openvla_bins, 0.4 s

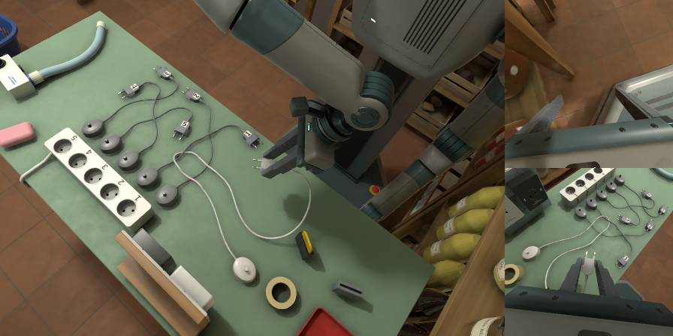R 37 -9 706, -54 36 76, 9 -87 48, 34. L 310 311 1302, -34 61 72, -60 -73 34, 128. Camera 1550, 8 -47 -88

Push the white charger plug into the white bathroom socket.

112 155 97 133 101 78 48 128 128 128 128 128 128 255
